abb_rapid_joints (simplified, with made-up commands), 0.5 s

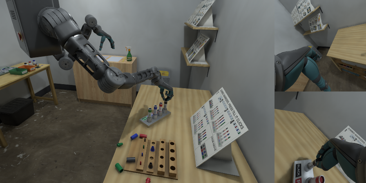R joints 23 37 -29 77 8 -63 59, 605 -432 137, 0 -6 -100, 81 -59 4, 9, tips 15 34 124, 24 57 125, 6 58 126, -10 43 56. L joints 20 -7 -27 128 -15 -115 18, 454 70 421, 0 0 -100, -100 0 0, 96, tips 15 12 123, 21 -106 124, 4 -106 125, -13 -107 122. Torso joints 568. Camera -189 -1026 669, 59 67 -44, 76 -65 2
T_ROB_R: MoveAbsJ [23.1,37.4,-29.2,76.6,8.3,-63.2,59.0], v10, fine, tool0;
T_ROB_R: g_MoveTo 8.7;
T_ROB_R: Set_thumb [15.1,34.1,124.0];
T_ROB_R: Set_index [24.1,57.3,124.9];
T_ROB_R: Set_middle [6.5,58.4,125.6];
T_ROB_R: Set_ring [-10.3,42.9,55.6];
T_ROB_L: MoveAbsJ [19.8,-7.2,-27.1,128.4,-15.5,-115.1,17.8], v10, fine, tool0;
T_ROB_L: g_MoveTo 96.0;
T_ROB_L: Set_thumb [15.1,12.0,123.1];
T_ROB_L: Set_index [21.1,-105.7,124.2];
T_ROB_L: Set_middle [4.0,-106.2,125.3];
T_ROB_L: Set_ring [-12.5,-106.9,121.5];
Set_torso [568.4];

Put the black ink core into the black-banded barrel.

T_ROB_R: g_MoveTo 29.4;
T_ROB_R: Set_thumb [15.0,24.2,124.2];
T_ROB_R: Set_index [24.2,67.8,125.1];
T_ROB_R: Set_middle [6.5,70.1,125.9];
T_ROB_R: Set_ring [-10.3,40.9,61.6];
